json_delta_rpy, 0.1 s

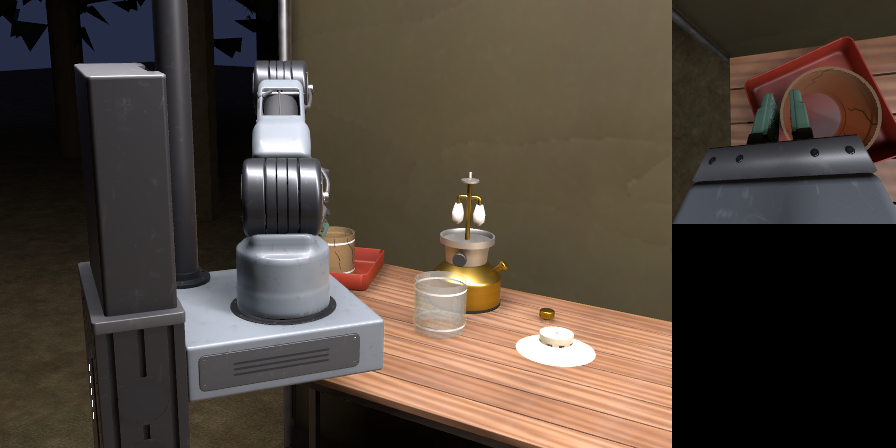R 332 594 103, 61 48 -63, 62 -78 1, 17. Base. Camera -268 -1052 588, 35 90 -26, 93 -36 1

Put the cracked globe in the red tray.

{"arm": {"position": {"x": -0.1, "y": 0.4, "z": 0.1}, "grip": 0.21}}
